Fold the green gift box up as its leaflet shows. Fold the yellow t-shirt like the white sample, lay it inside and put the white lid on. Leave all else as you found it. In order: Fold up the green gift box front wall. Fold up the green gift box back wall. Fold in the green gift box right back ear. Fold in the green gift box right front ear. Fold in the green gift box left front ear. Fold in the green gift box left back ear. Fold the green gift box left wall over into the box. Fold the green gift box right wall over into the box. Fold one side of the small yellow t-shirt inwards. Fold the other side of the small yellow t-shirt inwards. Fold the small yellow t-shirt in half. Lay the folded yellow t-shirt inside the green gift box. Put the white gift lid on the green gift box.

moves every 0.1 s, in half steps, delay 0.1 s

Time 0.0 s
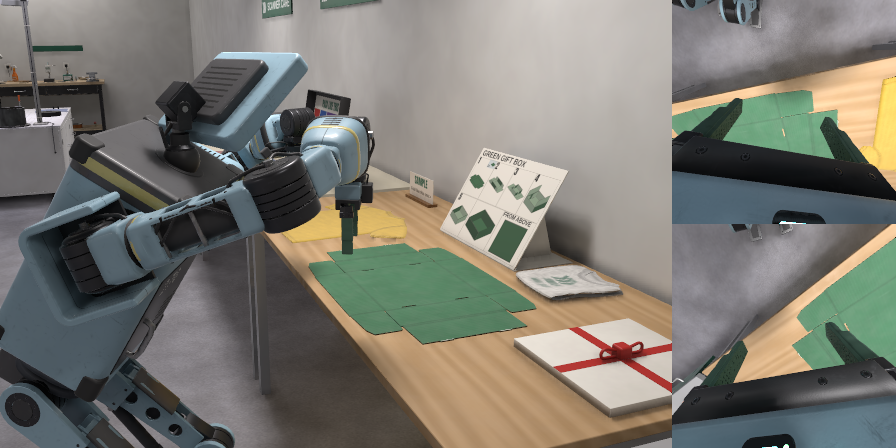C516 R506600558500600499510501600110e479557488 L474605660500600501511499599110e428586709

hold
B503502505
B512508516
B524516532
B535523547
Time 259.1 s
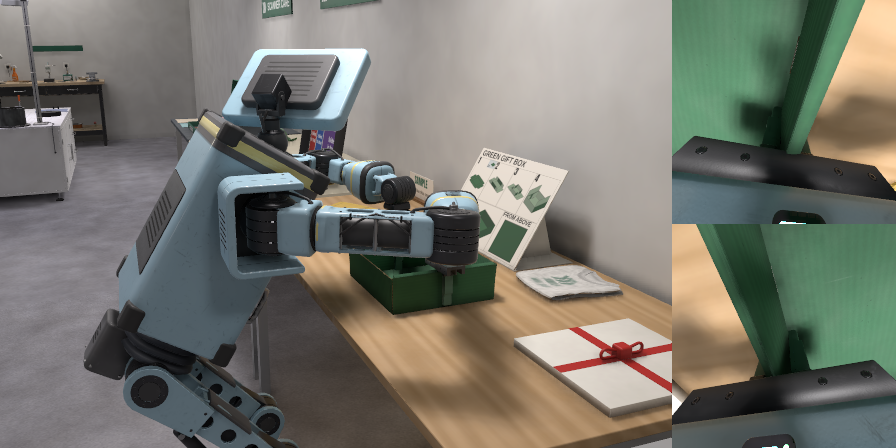C516 R561651602502600496468505595014e551587529 L539651666500600501468499595009e488592723

hold
hold
R503506497498502501497
R503506497498502501496
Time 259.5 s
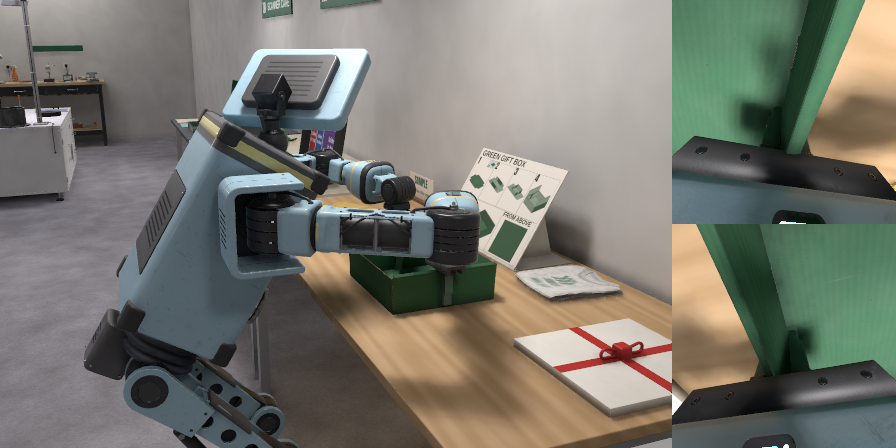C516 R561651602502600496468505595014e551587529 L539651666500600501468499595009e488592724

R503506497497500499506
R504506499497500499506
hold
R504506499496500500506
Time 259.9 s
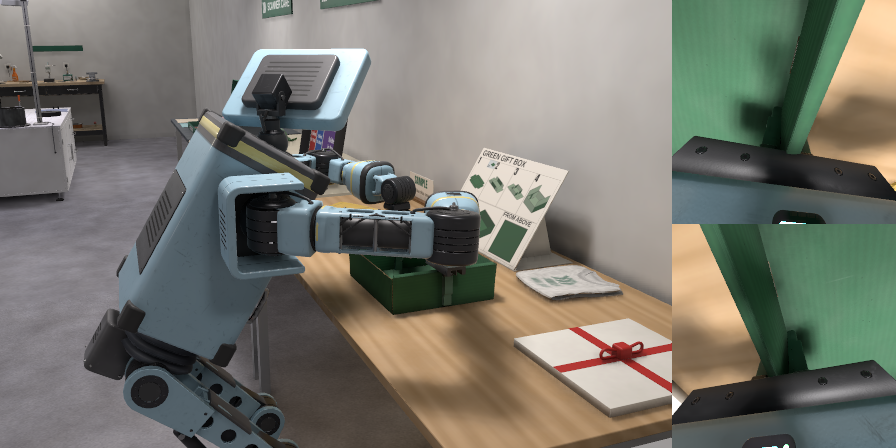C516 R561651602501600497468504595011e551587528 L539651666500600501468499595009e488592723

hold
R502506499496500500506
hold
hold
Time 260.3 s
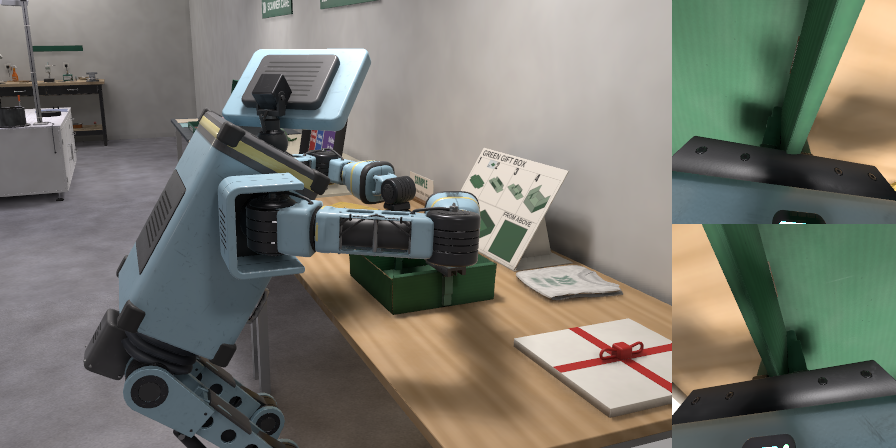C516 R561651602501600497468503595010e551587528 L539651666500600501468499595009e488592724

R504510499495502498506
R504514499
R504520499
R503526497
R503532497
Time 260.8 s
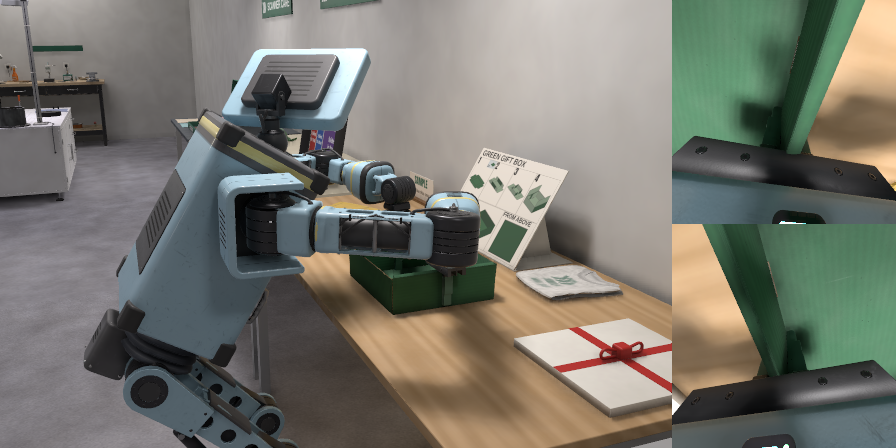C516 R561651602501600497468503595010e551587528 L539651666500600501468499595009e488592723

R503536497
R503538497
R503538497
R503538497
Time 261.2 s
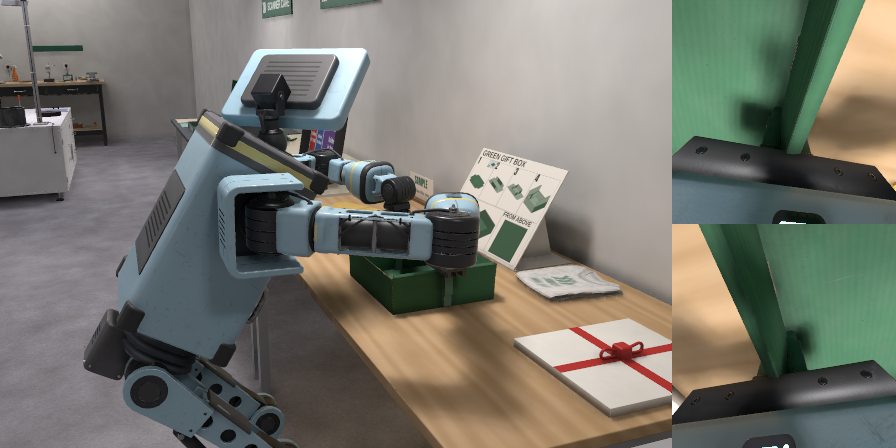C516 R561652602501600498468503595010e551588528 L539651666500600501468499595009e488592723

R503540497
hold
R503540497
hold
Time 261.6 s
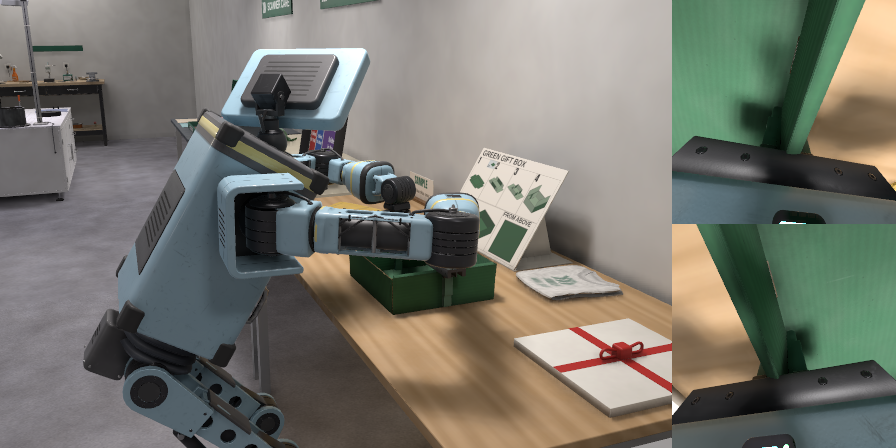C516 R561652602501600497468503595010e551588528 L539651666500600501468499595009e488592723

R503542497
hold
R503540497
hold
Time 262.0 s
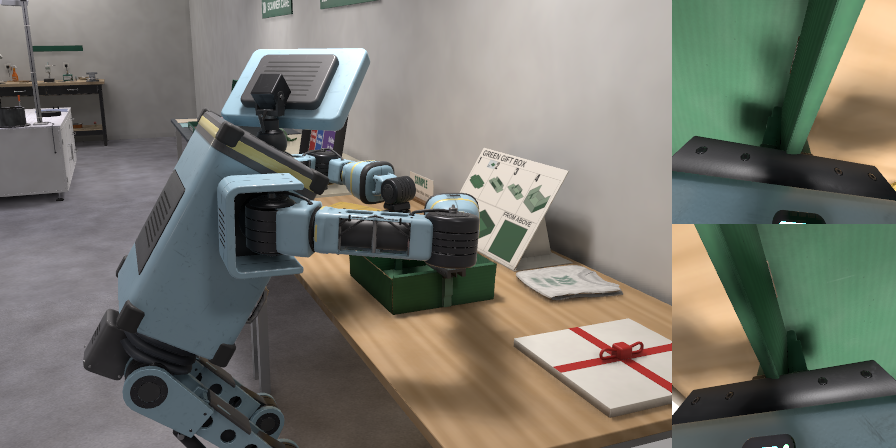C516 R561652602501600497468503595010e551588528 L539651666500600501468499595009e488592723

R503540497
hold
hold
R503540497496500500490
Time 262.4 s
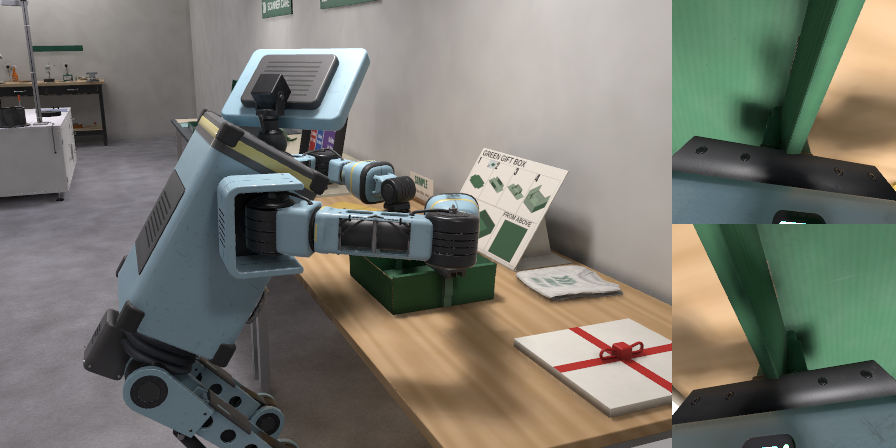C516 R561652602501600497468503595010e551588528 L539651666500600501468499595009e488592723

hold
R503542497
hold
hold
hold
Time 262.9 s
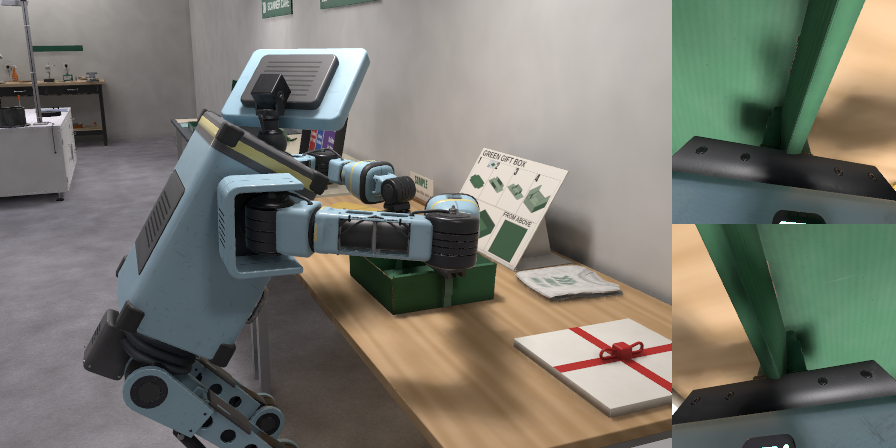C516 R561652602501600498468502595009e551588528 L539651666500600501468499595009e488592723

R503540497
L497522503
hold
R503542497
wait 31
R502542495493502498508
hold
R502544495
R503544497493502498508
